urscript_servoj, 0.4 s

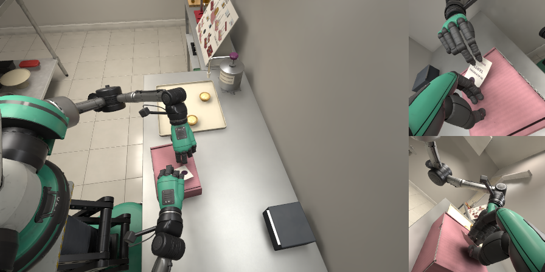R joints 62 48 -65 117 117 -29 -58, 421 63 109, 15 66 -74, -3 75 66, 17, tips 14 31 124, 24 63 125, 6 63 126, -10 40 66, -22 39 60. L joints 52 48 -31 107 92 -89 -40, 461 158 79, 1 -1 -100, -10 99 -1, 14, tips 15 -32 124, 24 -61 125, 6 -61 125, -10 -40 66, -22 -39 60. Torso joints 230. Base. Camera 467 -219 740, 12 56 -82, 99 -16 3
servoj([1.0867, 0.8337, -1.1260, 2.0371, 2.0459, -0.5088, -1.0081]) # right
rq_move(209) # right
set_thumb([0.014, 0.031, 0.124]) # right
set_index([0.024, 0.063, 0.125]) # right
set_middle([0.006, 0.063, 0.126]) # right
set_ring([-0.010, 0.040, 0.066]) # right
set_little([-0.022, 0.039, 0.060]) # right
servoj([0.9118, 0.8332, -0.5406, 1.8717, 1.5989, -1.5523, -0.7017]) # left
rq_move(218) # left
set_thumb([0.015, -0.032, 0.124]) # left
set_index([0.024, -0.061, 0.125]) # left
set_middle([0.006, -0.061, 0.125]) # left
set_ring([-0.010, -0.040, 0.066]) # left
set_little([-0.022, -0.039, 0.060]) # left
set_torso([0.230])
set_base([0.000, 0.000, 0.0000])

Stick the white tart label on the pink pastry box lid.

servoj([1.2852, 0.8770, -1.1296, 1.8887, 2.0765, -0.6976, -0.7070]) # right
rq_move(210) # right
set_thumb([0.015, 0.031, 0.124]) # right
set_index([0.024, 0.062, 0.125]) # right
set_middle([0.006, 0.063, 0.125]) # right
set_little([-0.021, 0.039, 0.059]) # right
servoj([0.9098, 0.8328, -0.5430, 1.8687, 1.5973, -1.5521, -0.7041]) # left
rq_move(217) # left
set_thumb([0.014, -0.032, 0.124]) # left
set_little([-0.021, -0.039, 0.060]) # left
set_base([0.000, 0.000, -0.0002])
